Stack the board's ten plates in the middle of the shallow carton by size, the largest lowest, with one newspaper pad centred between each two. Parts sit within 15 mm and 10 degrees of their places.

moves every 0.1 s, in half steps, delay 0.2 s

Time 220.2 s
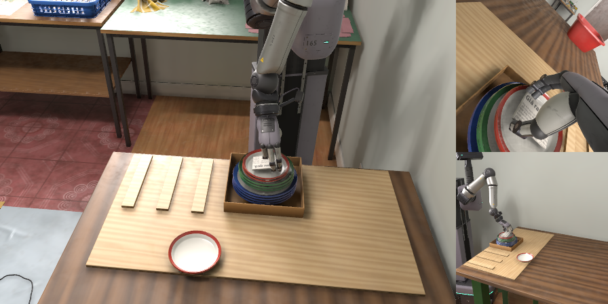C539 R535672459519598498489500401047t513510604i520570605m506570605r492534552e547560499

Rt500497500i500503500m500503500
Rm500503500
Rm500501500
hold
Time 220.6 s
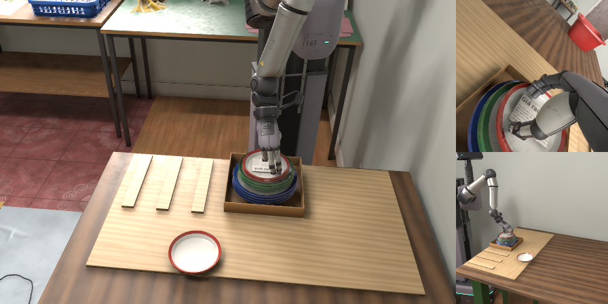C539 R534673459519598498489500401052t512507604i520571605m506572605r492534552e547562497

Rt500499500
R502492502i500501500
R502476502
R493466493500494500500t500510500i500492500m500492500r500500504
R473464477500484500500t500513500i500488500m500488500
R445474456500474500500t500513500i500488500m500488500r500500503
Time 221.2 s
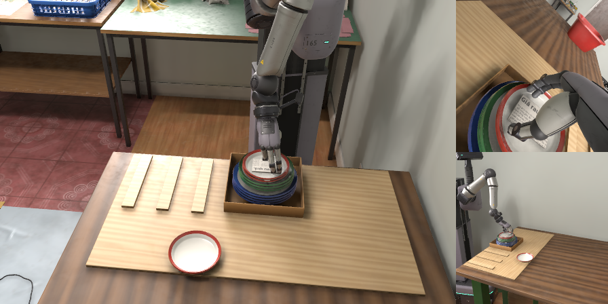C539 R535672459519598498489500401054t512506604i520573605m506573605r492534552e547561498

R418486434500470500500t500510500i500488500m499487500e361496488
R397498422498468500500t500508500i500494500m500494500e346516485
R386506416496468501500t500502500i500494500m500495500e352536484
R382516415491470504500t500503500e374552480
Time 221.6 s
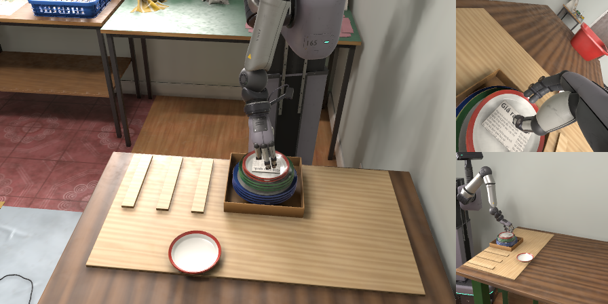C539 R528667453519598500501500400027t512519604i520559606m506559606r492534556e532556499

R384524417483470507500i500498499m500497499e401566474
R389532420475476509500t500503499i500498499m500497499r500500498
R391538421469482510500t500501500i500499500m500499500r500500499
R393548423467492508500t500502500i500499500m500499500r500500499
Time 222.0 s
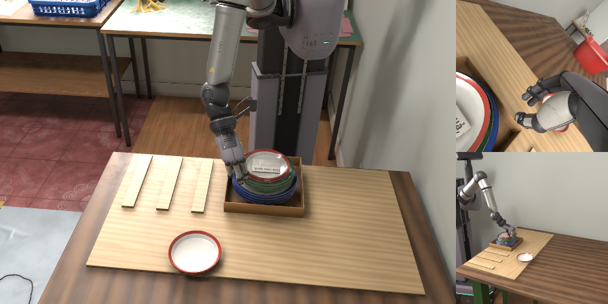C539 R509668438518598499519496402018t512523604i520553605m506554605r492534556e510564495

R398558424467498508500t500501500r500500499
R412562434467502508500t500500501i500501500m500501500r500500501
R431558448467502508500t500499500
R455544466473502507500
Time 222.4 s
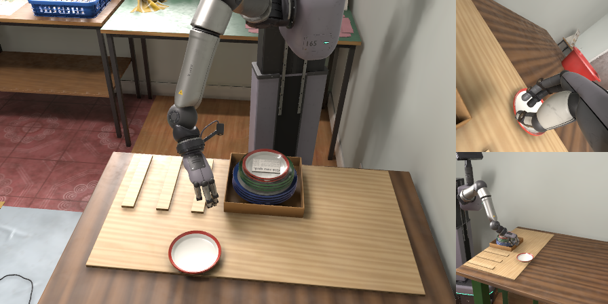C539 R490676425514598484527480406014t513526604i520552605m506552605r492534554e499579491

R477526484482502503500
R493510493490502502500
hold
hold
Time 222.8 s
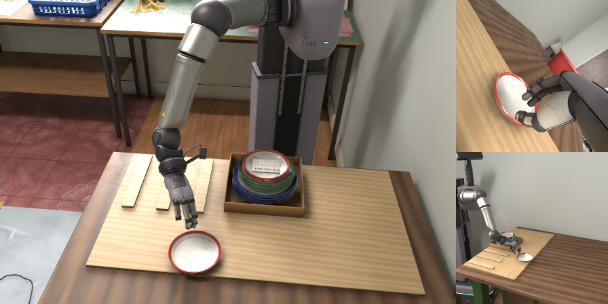C539 R480683417510595469527467409016t512525604i520553605m506554605r492534555e493592489

hold
hold
hold
hold
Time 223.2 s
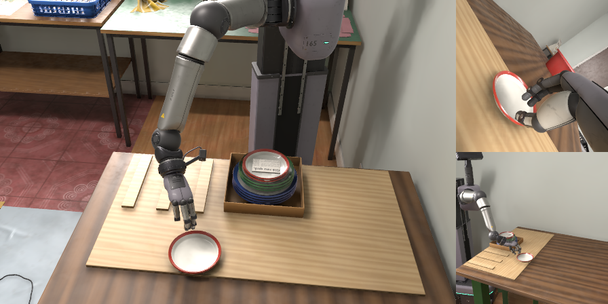C539 R480684417510594467526466410016t512525604i520553605m506554605r492534555e493593489

hold
R502500500
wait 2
R502522502
R502542502
R502552500
R504544497
R505528493
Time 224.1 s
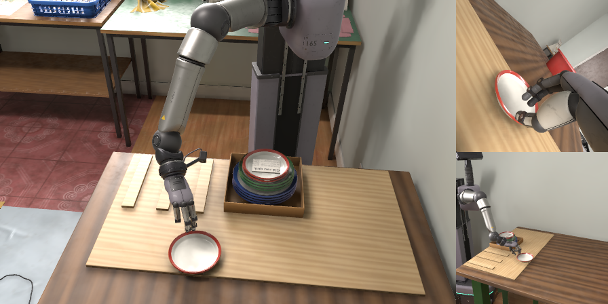C539 R480686417510594467526466410016t512525604i520553605m506554605r492534555e493595489

R506516491t500504500i500497500m500496500
R506508489i500496500m500495500
R504506489t500504500i500496500m500495500
Rt500499500i500495500m500495500
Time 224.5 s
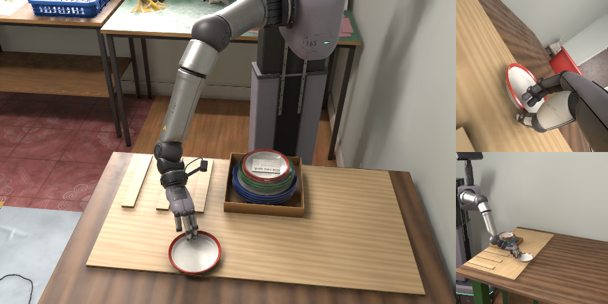C539 R481692416510594467526466410015t512525604i520553605m506553605r492534555e493601488

Ri500496500m500495500
R502502498i500495500m500495500
Ri500495500m500495500
Rt500500501i500498500m500499500
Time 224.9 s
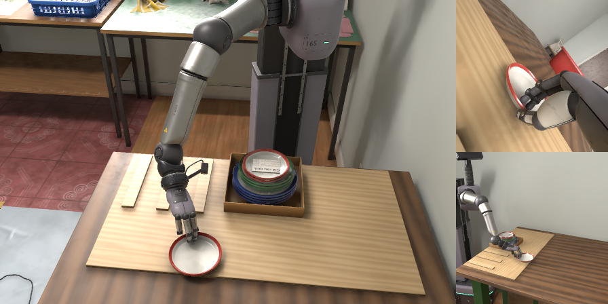C539 R481692414510594467526466410007t513528604i520547605m506546605r492534555e494602487

Rt500505499i499499499m499498499r500500499
Rt501512497i498497498m499496497r500500497
Rt502518493i498494496m499493495
Rt502515494
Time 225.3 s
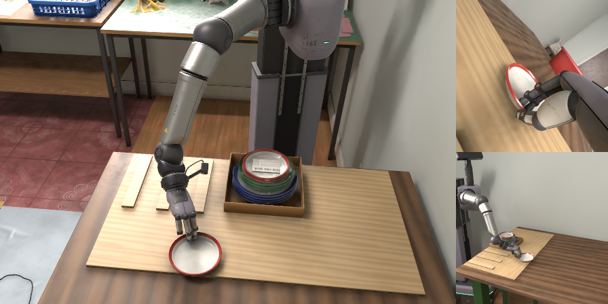C539 R481692414510594467526466410003t513527604i520544605m505543605r492534555e494602487

Rt501510497i499495499m500495498r500500498
Rr500500498
Rr500500498
R502498502491500498500r500500498
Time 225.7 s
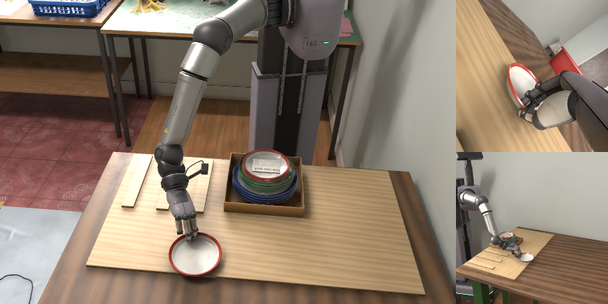C539 R481692414510594467526466410000t513530604i519543604m505542604r492534552e494602487

R501492504478500492500
R501484504463500489500t501511496r500501498
R500476502455500488500t501512496i499495498m499494498r500501498
R502466498453500487500
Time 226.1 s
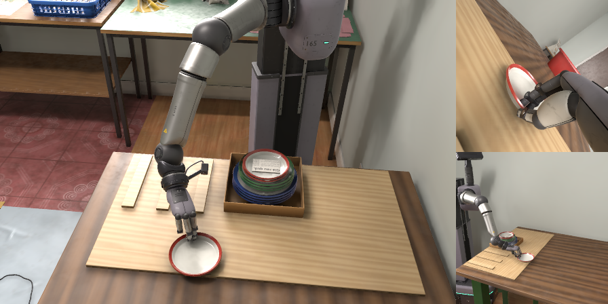C539 R481692414511592463526461411000t513530604i519543605m506542605r492534550e493602488

R503460493453500487500
R501452496457500488500i499494497m499494496r500501499
R501446504466500490500t500512496i499493497m499493496
R505442517478494492500t501514495i499491496m499492495
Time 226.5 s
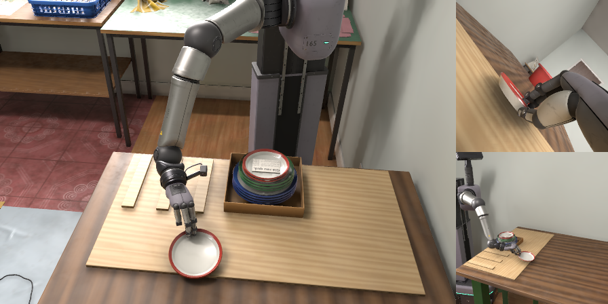C539 R481686413517579441522438425000t513531604i519543605m505541606r492535548e488606491

R518444531489484494500t501515494m500490494e474458523
R535446552495474497500e475442527
R551442574498470500500i497491496e479426529
R565440593500468500500
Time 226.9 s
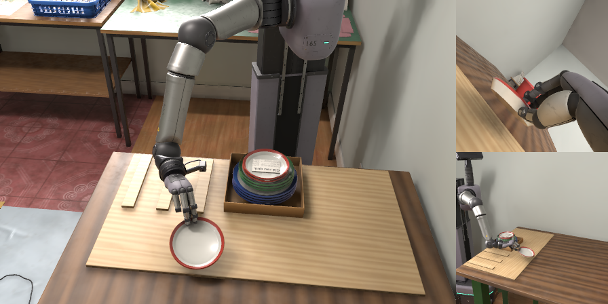C539 R482676415523568430521426436000t512531604i520543605m503542606r492536547e484603494

R573440604500466500500
R576446610500466500500
R576452610500466500500
R579458611500470500500
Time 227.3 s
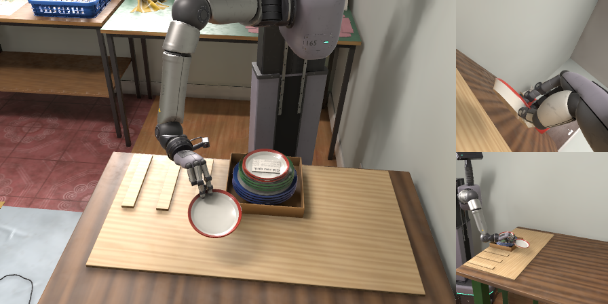C539 R492667428534567434531426441000t512531603i520543605m501541605r492536547e481589499

R581466615500478498500
R584474616
R586482618t501515495i498490496m502490494
R578490609500496500500
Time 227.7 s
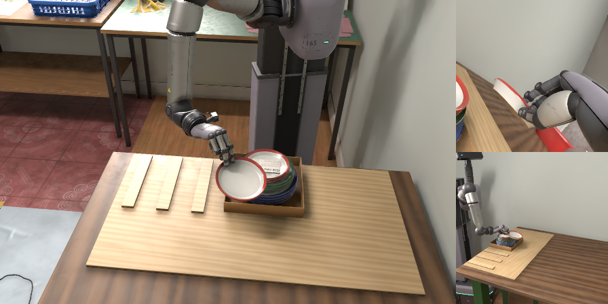C539 R505659447545567441541426447000t512531603i519543605m502541605r492536547e483577503

R566498591
R545502563m498492495
R525504534
hold
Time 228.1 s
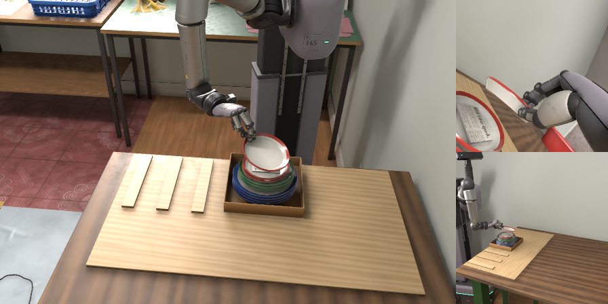C539 R518656465546567442542425448000t512531604i520541605m507542606r492536547e484572505

Ri497492496m497490493
R502502502
hold
Rt504515494m500488492
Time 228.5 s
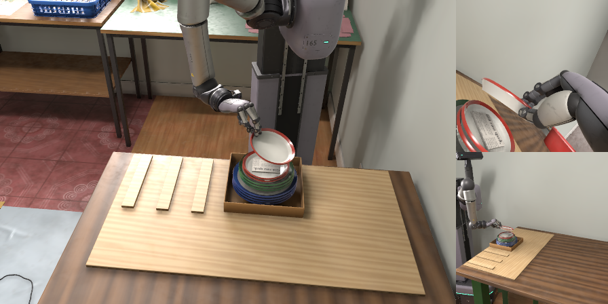C539 R521657469547567442542426448000t511531604i520541605m507543606r492536547e484572505

hold
hold
R500502500
Rt503515495m498489494
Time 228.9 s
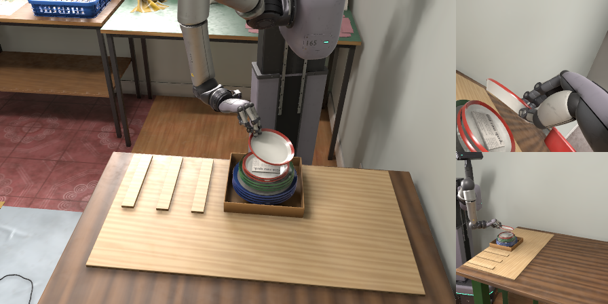C539 R521657469547567442542426448000t511531604i520541605m505542605r492536547e484572505

hold
hold
R502502502
hold
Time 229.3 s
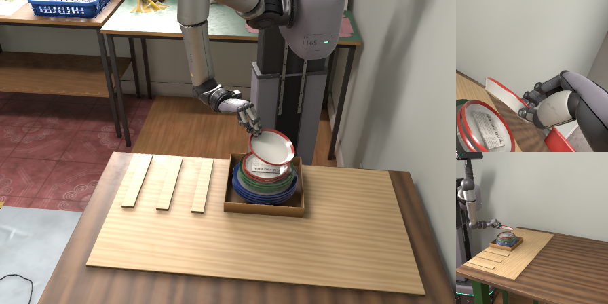C539 R521657469547567442542426448000t511531604i520541605m506542606r492536547e484572505

R502504502
R500512498
R497524494t504515494m498488492
R497534494
R497540496502500502500
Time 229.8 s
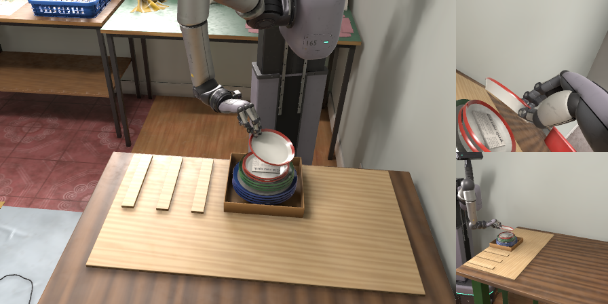C539 R521657469547567442542426448000t511531604i520541605m506542606r492536547e484573505

R500542500510500508500
R500538502520500517500e514494489
R502530502529500523500
R502522502532500526500
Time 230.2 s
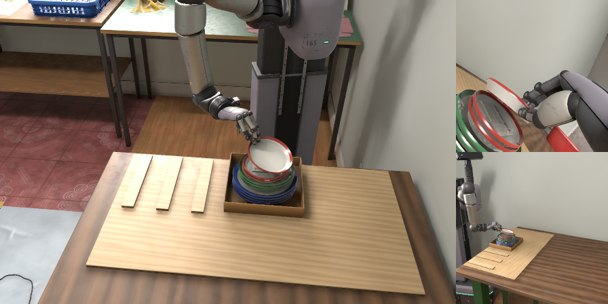C539 R520663468546568443543427447000t512531604i520542605m506542605r492536547e482578503

R502516500534500526500
R502514500534502526500t503512496i498494497m499492495
R502512498532502528500t501504499i499498499m500498499
R502510498530502527500t500499500i500501500m500501500
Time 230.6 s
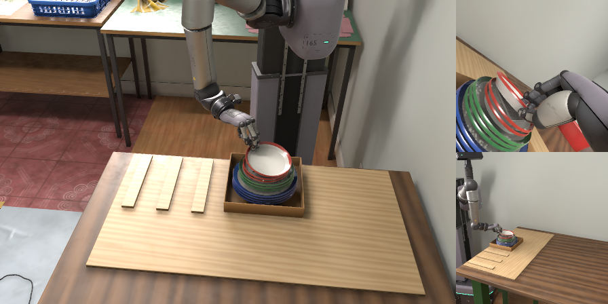C539 R520668469536582456552443436000t512530604i520541604m505541605r492536547e489572501

R502506498522500520500t500499499i500503500m499503500
Rt500498499i501504500m500504500
Rt500497499i501505500m500505500
Rt500494501i500509501m500510501r500499504
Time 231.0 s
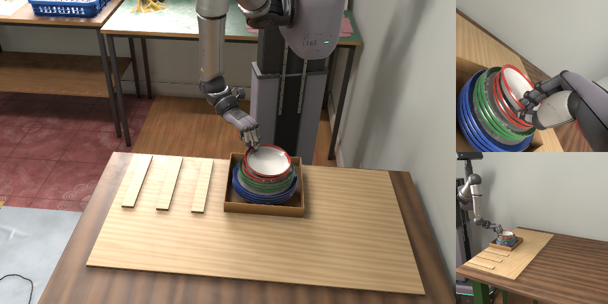C539 R520670469523593471558463427002t512528604i520542604m506542605r492536547e499565499

Rt500494501i500508501r500498505
Rt501495501r500498506
Rt501500500m499502500r500499504
Rt500504500r500500503
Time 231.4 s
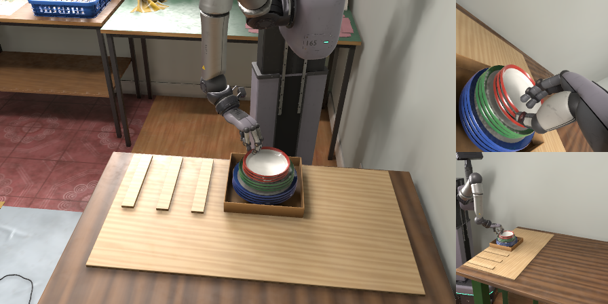C539 R520670469521594473559466427016t512522604i520551605m506551605r492535550e500564499

R498502500i499501500r500500502
R496504501
R493506505
R490504512
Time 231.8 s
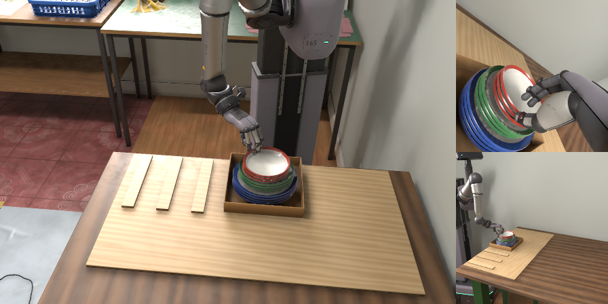C539 R520670469521594473559466427017t513524605i520553605m505553605r492534555e500564499

R490488514
R490468510t500496500i500504500m500504500
R484444501t500493500i500507500m500507500
R472430493
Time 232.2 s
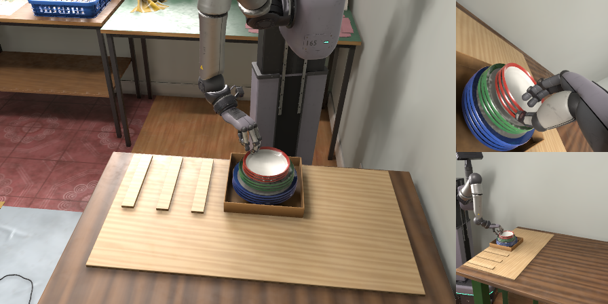C539 R518670470521594473559466427016t512525605i520554605m505553605r492534555e500564500

R454426484m500504500
R441430481
R435444478
R439458479
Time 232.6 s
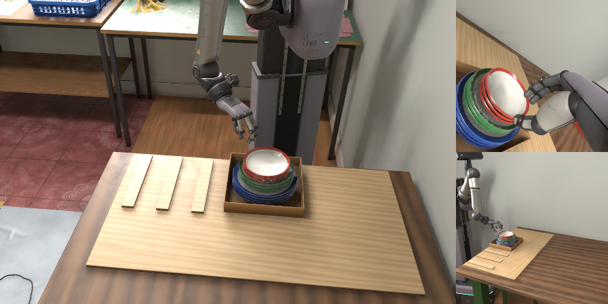C539 R514659470521594473559466427029t512519605i520560605m505560605r492534555e504556506

R459476486
R478490492
hold
hold
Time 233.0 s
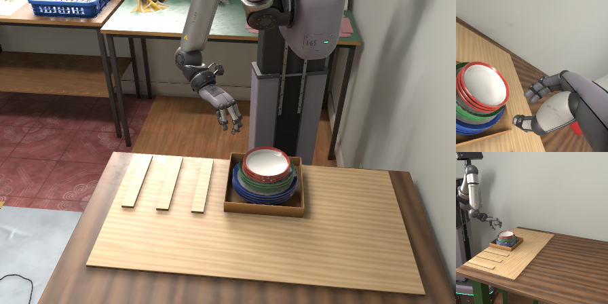C539 R504651466522594473559466427030t512518605i520560605m505560605r492534555e505552510

hold
hold
hold
hold
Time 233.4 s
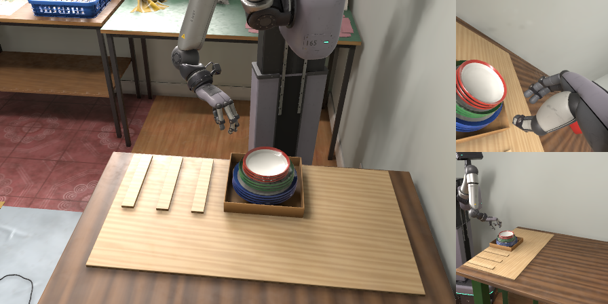C539 R503651466521594473559466427030t512518605i520560605m505560605r492534555e505552510

hold
hold
hold
hold
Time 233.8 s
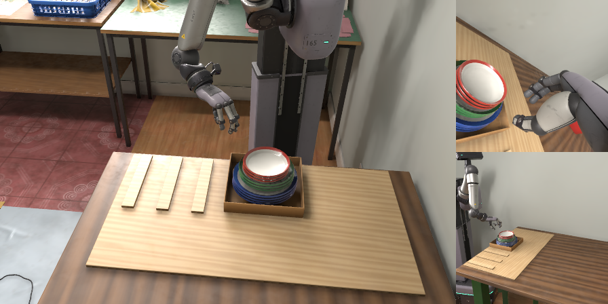C539 R503651466521594473559466427030t512518605i520560605m505560605r492534555e505552510

hold
hold
hold
hold
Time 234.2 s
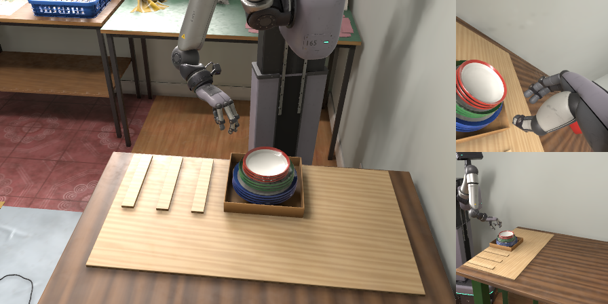C539 R503651466521594473559466427030t512518605i520560605m505560605r492534555e505552510

done
